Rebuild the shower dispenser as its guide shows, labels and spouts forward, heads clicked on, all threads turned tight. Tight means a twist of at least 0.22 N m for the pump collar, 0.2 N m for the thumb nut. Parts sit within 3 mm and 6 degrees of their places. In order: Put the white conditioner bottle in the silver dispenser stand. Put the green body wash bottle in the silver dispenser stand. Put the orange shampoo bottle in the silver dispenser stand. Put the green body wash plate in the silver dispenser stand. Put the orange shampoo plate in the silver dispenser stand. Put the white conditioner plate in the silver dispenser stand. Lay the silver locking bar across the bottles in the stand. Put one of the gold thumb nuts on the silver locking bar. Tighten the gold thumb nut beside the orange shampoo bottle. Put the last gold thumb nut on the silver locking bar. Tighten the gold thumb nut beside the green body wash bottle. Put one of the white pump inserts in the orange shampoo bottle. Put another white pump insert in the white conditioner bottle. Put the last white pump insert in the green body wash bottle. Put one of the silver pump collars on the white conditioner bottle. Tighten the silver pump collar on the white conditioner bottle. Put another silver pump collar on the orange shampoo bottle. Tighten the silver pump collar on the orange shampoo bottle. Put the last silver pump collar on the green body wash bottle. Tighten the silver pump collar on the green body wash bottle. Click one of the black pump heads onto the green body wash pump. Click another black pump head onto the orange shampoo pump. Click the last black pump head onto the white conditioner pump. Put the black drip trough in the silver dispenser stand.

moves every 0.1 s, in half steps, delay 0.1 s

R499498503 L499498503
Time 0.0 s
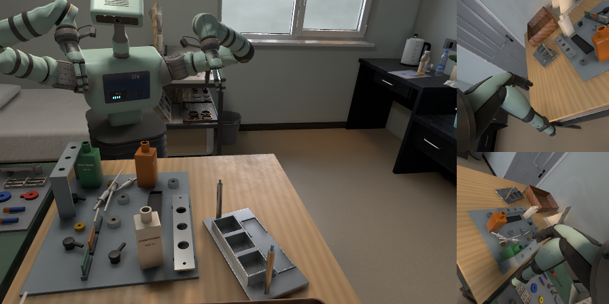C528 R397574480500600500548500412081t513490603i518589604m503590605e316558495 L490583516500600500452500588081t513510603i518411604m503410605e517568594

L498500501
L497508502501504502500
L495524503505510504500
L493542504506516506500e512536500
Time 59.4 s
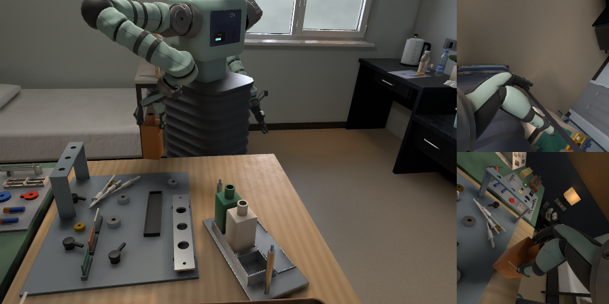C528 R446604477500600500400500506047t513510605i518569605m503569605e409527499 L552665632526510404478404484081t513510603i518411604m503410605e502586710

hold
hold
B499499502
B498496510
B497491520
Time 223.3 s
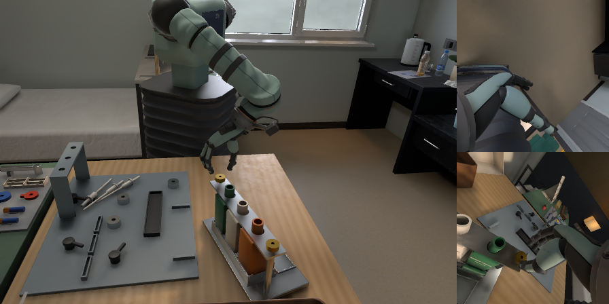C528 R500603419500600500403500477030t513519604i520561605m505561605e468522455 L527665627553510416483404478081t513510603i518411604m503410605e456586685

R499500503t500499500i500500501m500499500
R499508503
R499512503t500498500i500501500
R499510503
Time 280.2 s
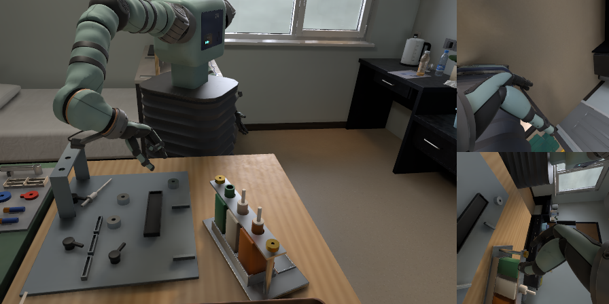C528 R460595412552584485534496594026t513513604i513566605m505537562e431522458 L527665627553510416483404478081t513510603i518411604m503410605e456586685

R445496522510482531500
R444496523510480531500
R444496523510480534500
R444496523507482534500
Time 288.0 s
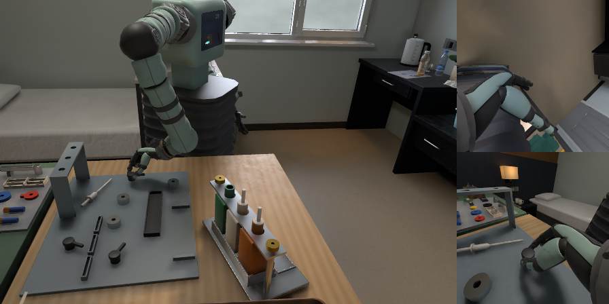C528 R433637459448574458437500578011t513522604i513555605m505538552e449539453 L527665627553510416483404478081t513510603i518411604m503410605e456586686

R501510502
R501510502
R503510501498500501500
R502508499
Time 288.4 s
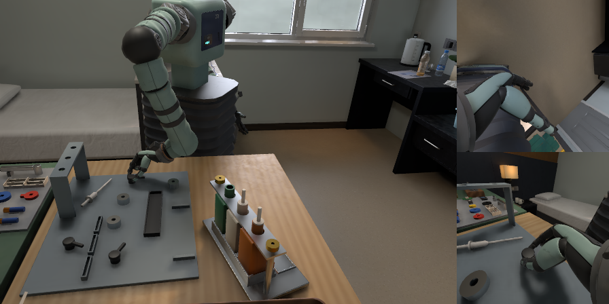C528 R433640459448574458437500578011t513522604i513555605m505538552e451542453 L527665627553510416483404478081t513510603i518411604m503410605e456586686

R500504500
hold
hold
hold
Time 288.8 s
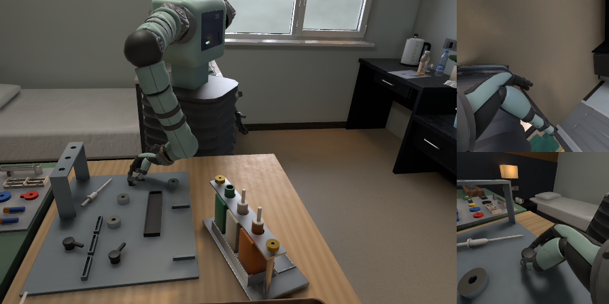C528 R432641459448574458437500578011t513522604i513555605m505538552e451542453 L527665627553510416483404478081t513510603i518411604m503410605e456586686

Rt501508498i501493498
Rt501500500i500499500
Rt500499500i500501500
Rt500498500i500501500
Rt500498500i500502500
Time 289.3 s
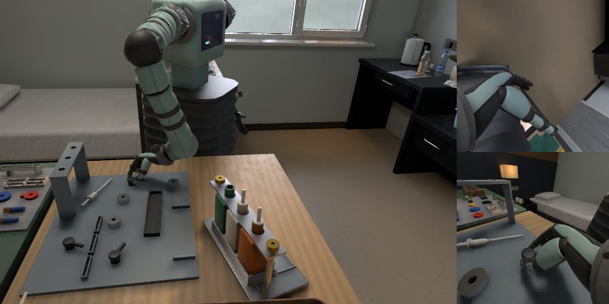C528 R433641459448574458437500578014t513520604i513557605m505538552e451542453 L527665627553510416483404478081t513510603i518411604m503410605e456586686

Rt500497500i500503500
Rt500493500i500508500m500499504
Rm500498506
Rm500498506
Rm500500505
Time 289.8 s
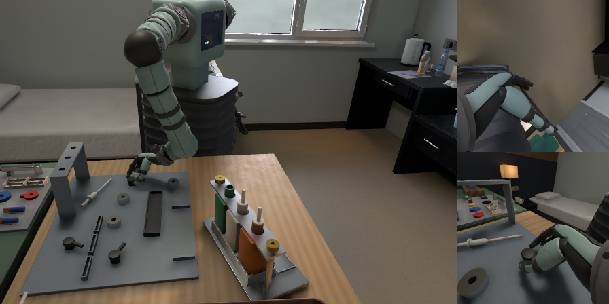C528 R432641459448574458437500578023t513514604i513564605m505536557e451542453 L527665627553510416483404478081t513510603i518411604m503410605e456586686

Ri500501500m500501504
Rm500501503
Rm500500502
hold
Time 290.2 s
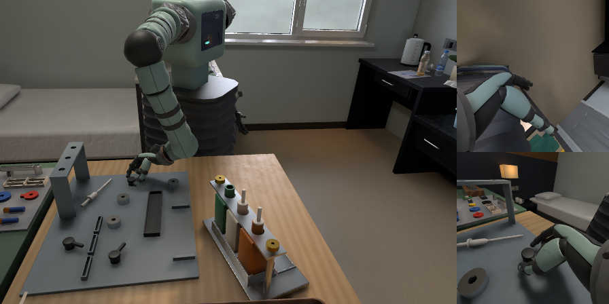C528 R432641459448574458437500578025t513513604i513565605m505536562e451542453 L527665627553510416483404478081t513510603i518411604m503410605e456586686

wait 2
R501492502
R501482502
R501470502
R501458502
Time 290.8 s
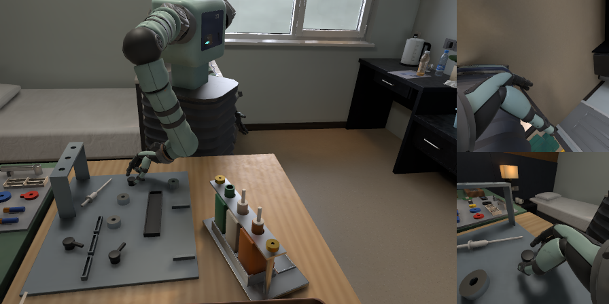C528 R432638459448574458437500578025t513513604i513565605m505536562e449540453 L527665627553510416483404478081t513510603i518411604m503410605e456586686

R503452501
R501452502
R501462502
R503474501
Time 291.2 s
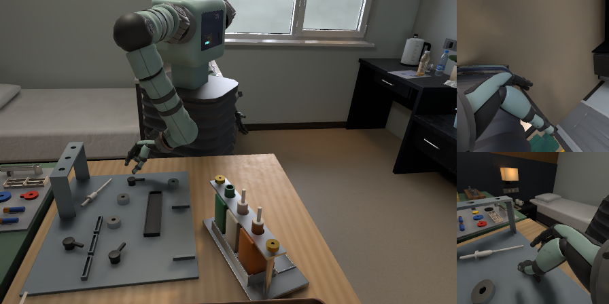C528 R432629459448574458437501578025t513513604i513565605m505536562e444532453 L527665627553510416483404478081t513510603i518411604m503410605e456586686

R502484499
R502490499
R501494502
R501496502
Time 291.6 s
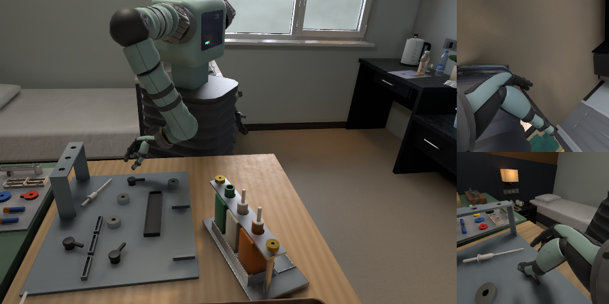C528 R433627459448574458437501578025t513513604i513565605m505536562e443531454 L527665627553510416483404478081t513510603i518411604m503410605e456586686

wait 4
Rt500499500i500502500m500500501
Rt500494501i501508501m499501510
Rt500486501i504514501m499512529
Rt500480499i505519499m499537540
Rt500482498i505517498m501549533
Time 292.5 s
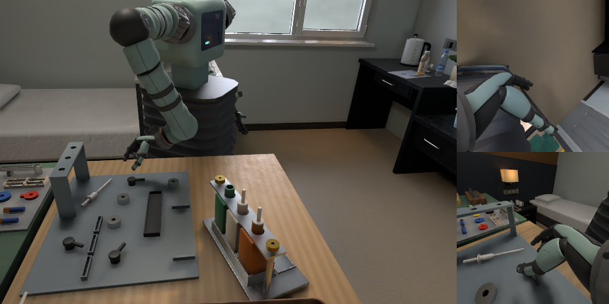C528 R432627459448574458437500578041t513504605i515575606m504540581e443531454 L527665627553510416483404478081t513510603i518411604m503410605e456586686

Ri504511498m501542516
Rm501525503
hold
hold
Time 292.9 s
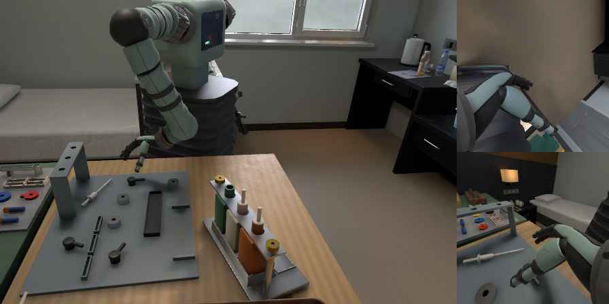C528 R432627459448574458437500578081t513490603i520589604m505587606e443531454 L527665627553510416483404478081t513510603i518411604m503410605e456586686

hold
hold
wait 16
R499496498503498498500t500510501i500491501m500495499
R496498493507494496500t500516501i500485501m500489499
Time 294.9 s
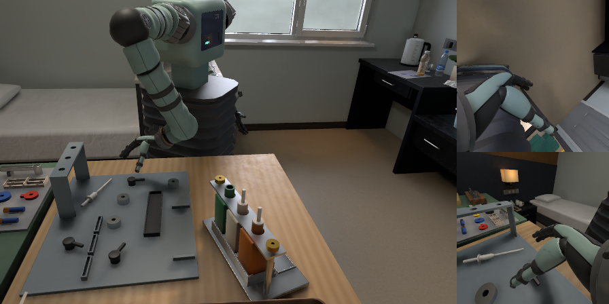C528 R432627459448575458437500578081t513491604i520588604m505589606e443530454 L527665627553510416483404478081t513510603i518411604m503410605e456586686

R493500488510490496500t500515501i500485501m500489500
R488500484513486494500t500512500i500487500m500488500
R485500479519484493500t500512500i500488500m500488500
R482502476524480492500t500513500i500488500m500488500
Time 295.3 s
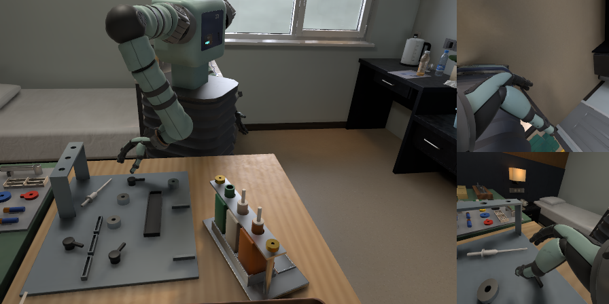C528 R430628455456581462430495571051t513508605i520569605m505574605e440529454 L527665627553510416483404478081t513510603i518411604m503410605e456586686

R480502472525478491500t500512500i500488500m500488500
R479502471525478491500t500510500i500490500m500488500
R480504472525478494500t500503500i500495500m500489500
R481504469525476494500t500503500i500497500m500495500
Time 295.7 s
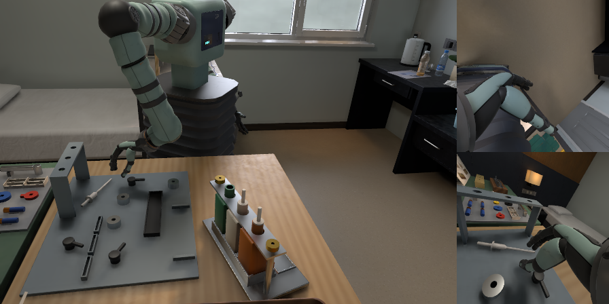C528 R425629449466590472418487556026t513520605i520557605m505560605e436527455 L527665627553510416483404478081t513510603i518411604m503410605e456586686

R481502469526476496500t500499500i500499500m501500500
R482502471527478497500t500505499i500496499m500499499
R482504471527478497500t500502500i500499500m500498500
R481504469528476499500t500505499i500498499m500497499
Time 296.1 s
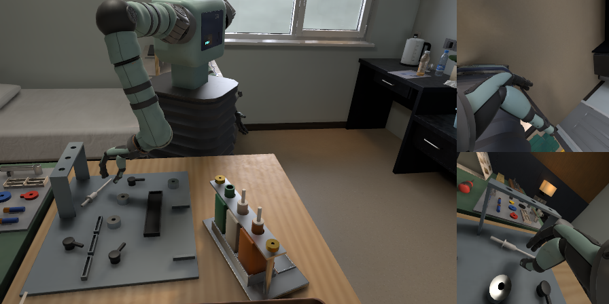C528 R421631443473595486410480538021t513523604i520554605m505557605e435527456 L527665627553510416483404478081t513510603i518411604m503410605e456586686

R479504466526478500500t501509498i500496499m500495499
R477502463522480501500t500501500i501500500m500499500
R470500460513486501500t500498501i500502501e494514499
R465498456506494501500t499495501
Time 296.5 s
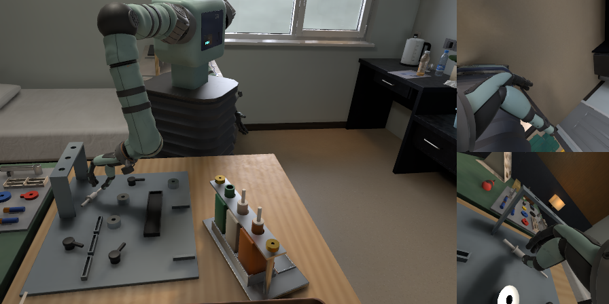C528 R415632435474596498406474521016t513526604i520554605m505555605e436529455 L527665627553510416483404478081t513510603i518411604m503410605e456586685

R473500465
R485502479
R494500490
R501498497
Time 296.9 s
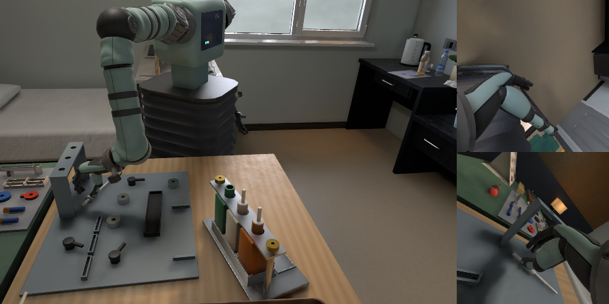C528 R410633429474596499406474520020t513523604i520555605m505555605e436531455 L527665627553510416483404478081t513510603i518411604m503410605e456586685

R503498501
hold
hold
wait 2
R498506501
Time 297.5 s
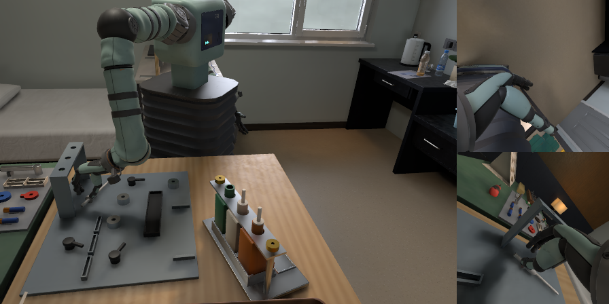C528 R410633429473596499406474520020t513523604i520555605m505555605e436531455 L527665627553510416483404478081t513510603i518411604m503410605e456586685

R497518502
R495524503
R495526503
R494524501
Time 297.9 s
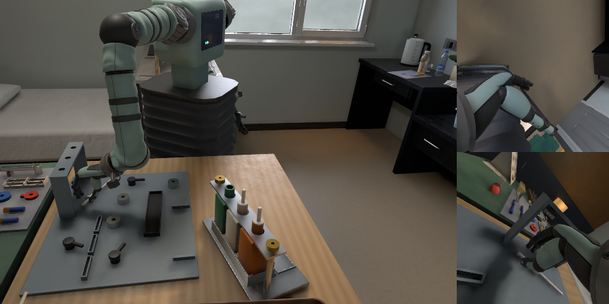C528 R409638429473596499406474520020t513523604i520555605m505555605e438536454 L527665627553510416483404478081t513510603i518411604m503410605e456586685

R497516502
R499506503
hold
hold
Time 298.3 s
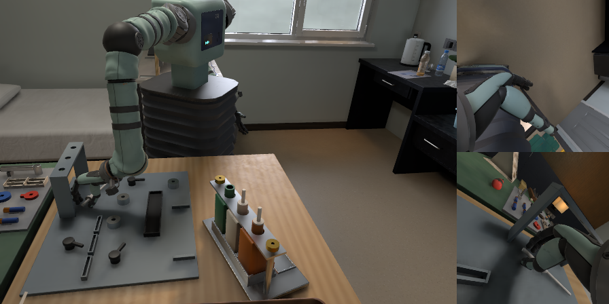C528 R408642429473596499406474520020t513523604i520555605m505555605e439539454 L527665627553510416483404478081t513510603i518411604m503410605e456586685

Rt500505500i500495500m500496500
hold
Ri500494500m500496500
Rt500504500i500496500m500496500
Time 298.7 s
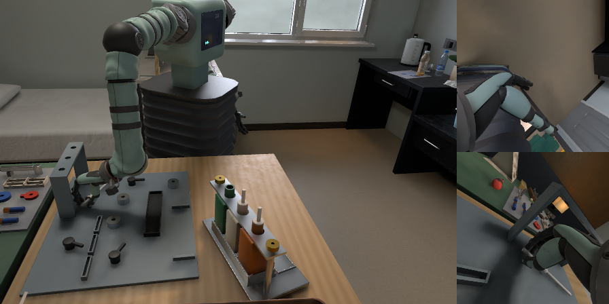C528 R408642429473596499406474520012t513527604i520551606m505552605e439539454 L527665627553510416483404478081t513510603i518411604m503410605e456586685

Rt500502500i500498500m500499500
Rt500506498i500497499m500498499
Rt500501500i500499500m500501500
Rt500503499i500497499m500498500
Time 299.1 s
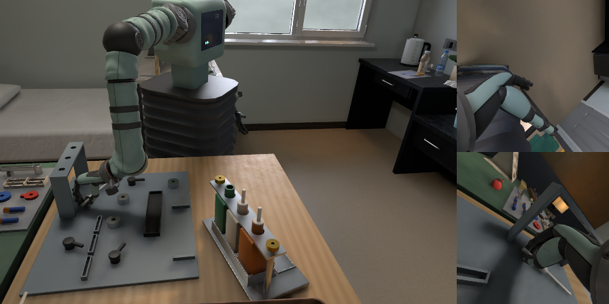C528 R408642429473596499406474520006t513530604i520548605m505550604e439539454 L527665627553510416483404478081t513510603i518411604m503410605e456586685

Rt501506498i499495498m500496499
Rt501509497
R501490502
R501480502
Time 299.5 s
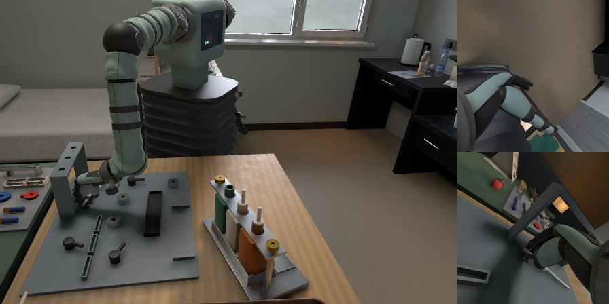C528 R408641429473596499406474520004t513531604i520547605m506548605e438538454 L527665627553510416483404478081t513510603i518411604m503410605e456586685

R512474500
R527476495
R540472492
R547464492
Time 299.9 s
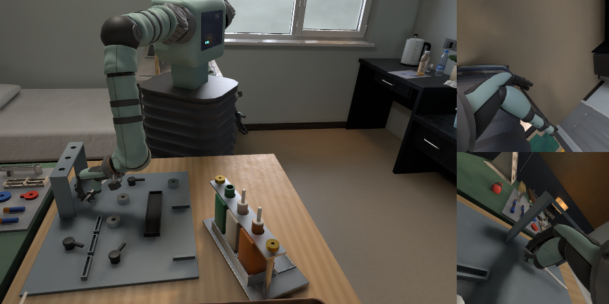C528 R413636428474596499406474520004t513531604i520547605m506548605e438534454 L527665627553510416483404478081t513510603i518411604m503410605e456586685

R545458493
R534456498
R523460500
R515470502
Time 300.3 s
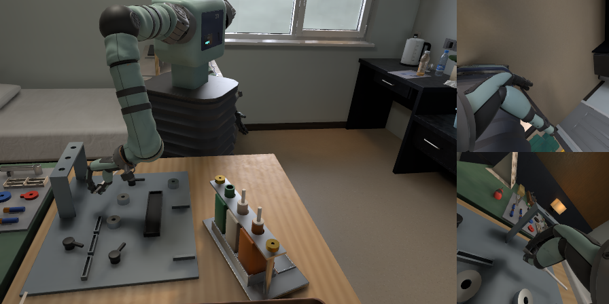C528 R420628427474596499405474520004t513531604i520547605m506548605e437528455 L527665627553510416483404478081t513510603i518411604m503410605e456586685

R510482501
R506490501
hold
hold
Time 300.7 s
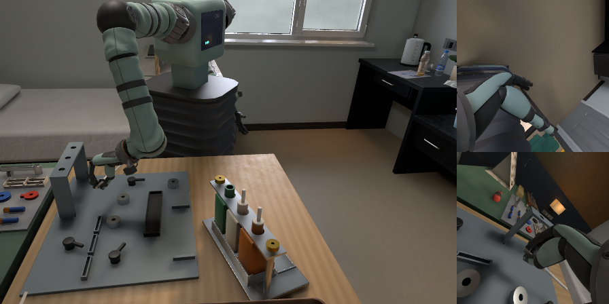C528 R421625427473596499406474520004t513531604i520547605m506548605e436527455 L527665627553510416483404478081t513510603i518411604m503410605e456586685

hold
R502498503498504501500
R503500512497516502500
R505500523494530501500
R507500531490546504500m499496498
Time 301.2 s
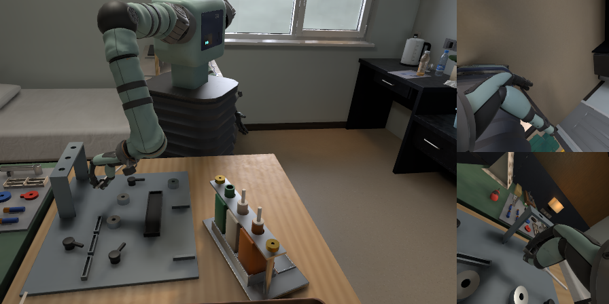C528 R421626429473596499408474529004t513531604i520547605m506548605e437528455 L527665627553510416483404478081t513510603i518411604m503410605e456586685

R513502539485564507500
R522500547482584513500e503520498
R540492553480606522500e496530498
R562482553481630533500e496534498
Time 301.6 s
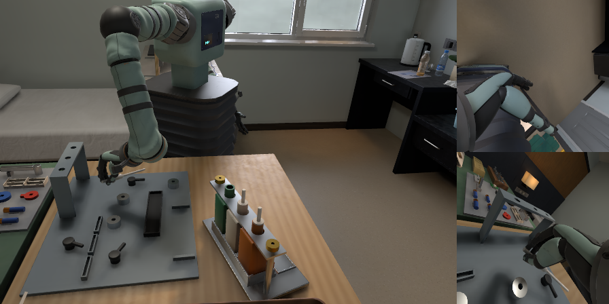C528 R425627438466594504439475575004t513531604i520547605m505548604e437533454 L527665627553510416483404478081t513510603i518411604m503410605e456586685

R583468542485644545500e498538501
R602452524498646553500e491540501 Le499500498
R611438504512642554500e486538504
R607426487524632546500e480526505
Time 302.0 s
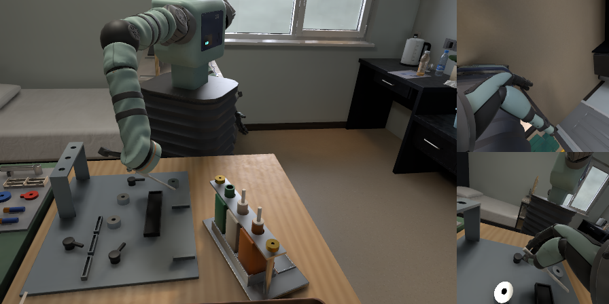C528 R443618446457580541544479587004t513531604i520547605m505548604e436540455 L527665627553510416483404478081t513510603i518411604m503410605e456586685

R600424475534614535500e476520508
R590422467536600524500e474504507
R585420463537590517500e473486505
R580416457535584511500e469466507
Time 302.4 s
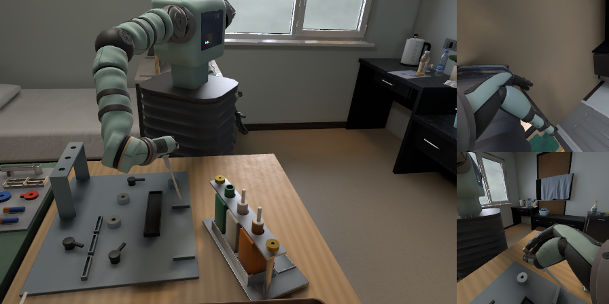C528 R465602441492557582597484521004t513531604i520547605m505548604e430541456 L527665627553510416483404478081t513510603i518411604m503410605e456586685

R574414456534578505500e470454509
R570412454533572500500e474446511
R565412453531566497500e481442512
R562412452526560493500
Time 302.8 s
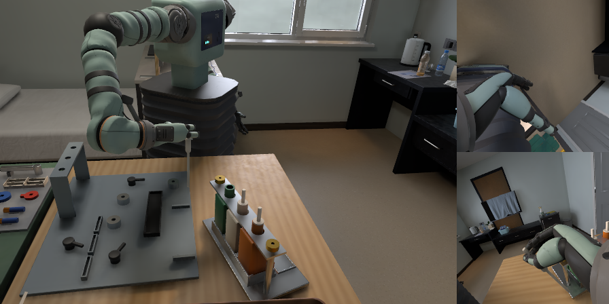C528 R482582431538535586592490463004t513531604i520547605m505548604e425529458 L527665627553510416483404478081t513510603i518411604m503410605e456586685

R557414452525556491500
R552414451522552491500
R546416453520546490500
R541420456517540489500e519446512
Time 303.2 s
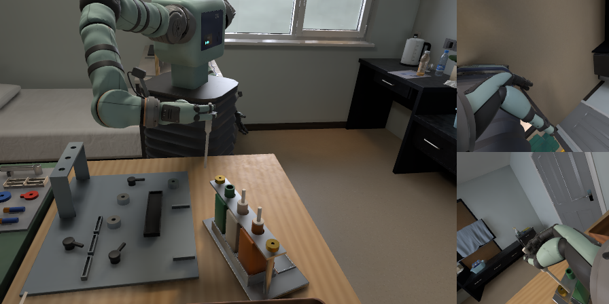C528 R495563420571517568570495429004t513531604i520547605m505548604e426516461 L527665627553510416483404478081t513510603i518411604m503410605e456586685

R536424459514536489500
R532434464513530490500
R527440467508524490500e520468509
R521452473507518493500e521474508
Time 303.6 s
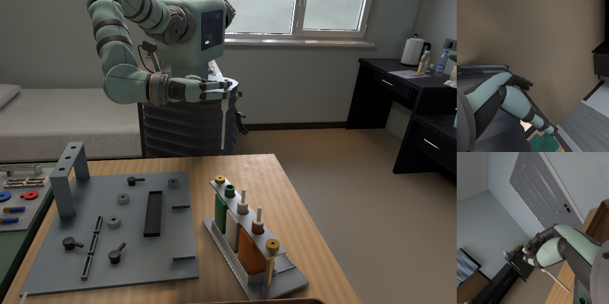C528 R502548410586505550550498414004t513531604i520547605m505548604e431507463 L527665627553510416483404478081t513510603i518411604m503410605e456586685

R516464481506512494500e516482507
R511478491502508496500
R505488497
hold
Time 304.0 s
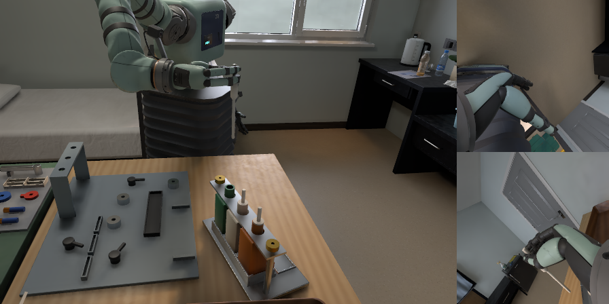C528 R505541406590500543543500410004t513531604i520547605m505548604e433504464 L527665627553510416483404478081t513510603i518411604m503410605e456586685

hold
hold
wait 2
R505498504
hold
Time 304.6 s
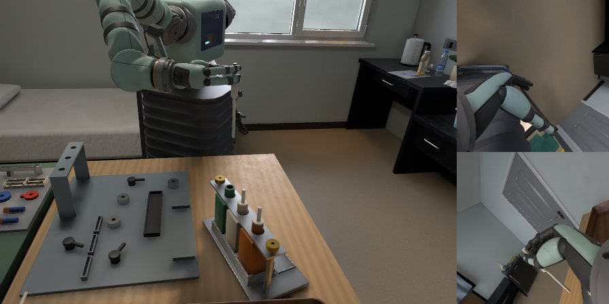C528 R505541406590500543543500410004t513531604i520547605m505548604e433504464 L527665627553510416483404478081t513510603i518411604m503410605e456586685

hold
hold
R502508503
R502522503498500501500
R501540502
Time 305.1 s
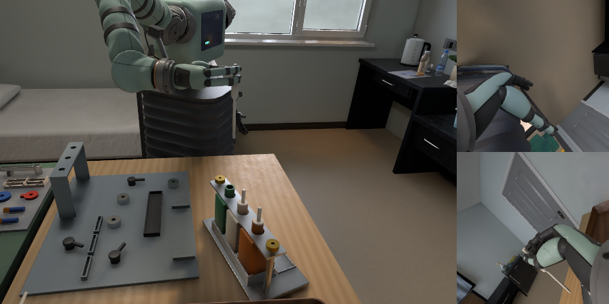C528 R505543406590500543543500410004t513531604i520547605m505548604e432506464 L527665627553510416483404478081t513510603i518411604m503410605e456586685

R501556502
R501572502
R503580501
R503576501
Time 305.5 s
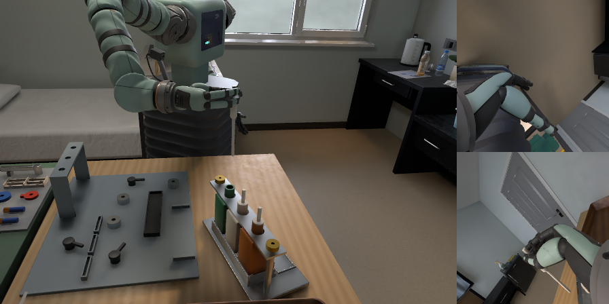C528 R505557406590500543543499410004t513531604i520547605m505548604e425522460 L527665627553510416483404478081t513510603i518411604m503410605e456586685

R501564502
R502546503
R504530502
R503516501
